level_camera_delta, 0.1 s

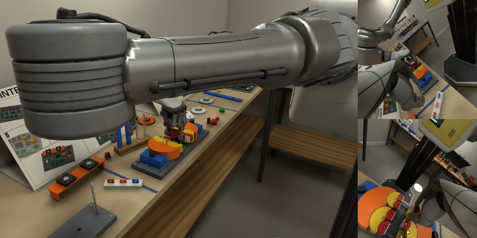R -16 434 784, 2 100 -1, 84 -2 -54, 11, tips 15 31 134, 17 68 135, 7 49 68, -11 46 61. L -152 358 622, 0 100 0, -66 0 -75, 21, tips 14 -25 134, 17 -77 136, 7 -47 80, -11 -44 71. Base. Camera 533, 0 45 89, 100 0 0

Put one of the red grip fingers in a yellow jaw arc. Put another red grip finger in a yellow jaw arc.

R500506500500500500489t501508499i501494498m500500500r500500500 L484492472500473500500t500501500i499501500m500500500r500500500 B500500500
